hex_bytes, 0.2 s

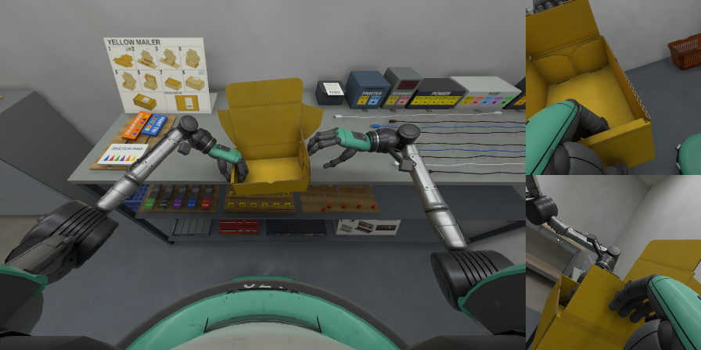R 172 399 360, -66 75 0, -75 -65 13, 64, tips 15 7 124, 21 87 125, 4 87 125, -12 87 122, -28 89 109. L -91 487 335, 14 92 -37, -99 11 -9, 5, tips 15 -37 124, 21 -56 125, 4 -57 125, -13 -58 121, -27 -58 110. Base. Head 0 50. Camera 1361, 0 80 60, 100 0 0

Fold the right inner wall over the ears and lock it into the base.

7DD8C08C88D38056D851E800800800800800800800800800800800800800800800800800800800800800FFF800800800800800800800800800800800800800800800800800800800800
